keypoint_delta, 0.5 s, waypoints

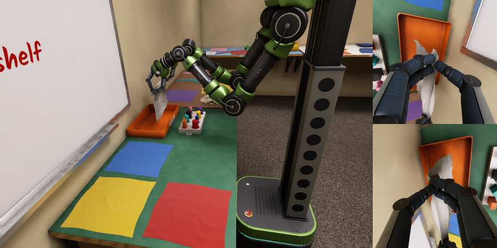R -151 365 1309, -39 91 11, 88 41 -23, 0, tips 0 -6 146, 12 6 147, -12 5 147. L -190 366 1119, -40 91 6, -90 -41 14, 0, tips 0 8 143, 12 -7 145, -12 -8 145. Base. Camera 614, -3 46 89, 100 6 0

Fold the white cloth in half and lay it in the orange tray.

R500507497497499500505502498t500509496i500494498m500493497 L498516496501500502501500501t500498499i500501500m500502500 B500500500
